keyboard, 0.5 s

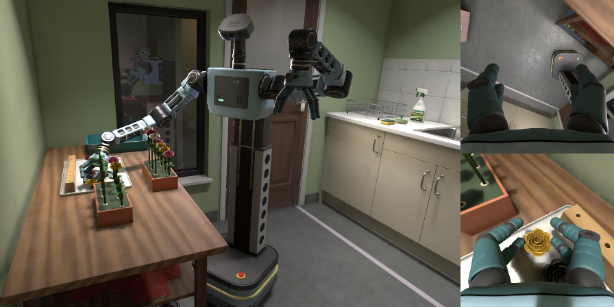R -595 525 1289, -7 56 -82, -100 0 9, 40, tips 19 -28 130, 19 28 130, -19 31 131, -19 -30 131. L 219 160 1017, 0 100 0, -83 0 56, 112, tips 19 66 131, 19 -66 131, -19 -66 131, -19 66 131. Base. Camera 578, 1 29 96, 100 -3 0

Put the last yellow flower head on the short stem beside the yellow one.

R> a1 r32 w4 e1
